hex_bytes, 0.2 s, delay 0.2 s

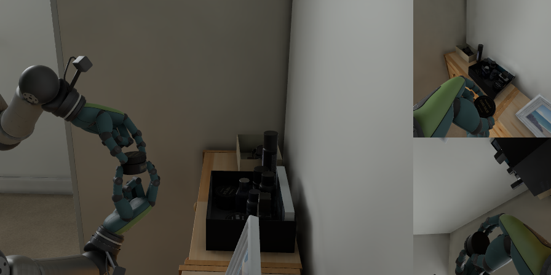R -150 429 894, -4 -99 16, 83 5 55, 43, tips 15 18 124, 25 76 125, 6 75 125, -10 43 56, -22 42 51. L -153 395 900, 54 73 -41, -48 -13 -86, 32, tips 17 -15 125, 15 -79 125, 6 -45 62, -10 -43 56, -22 -42 51. Camera 638, 0 37 93, 100 0 0

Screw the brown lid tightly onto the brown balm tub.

800800800800800800B478008008008008008008008008008008008008008008008047F780670E7E6982D23800800800800800800800800800800800800800800800
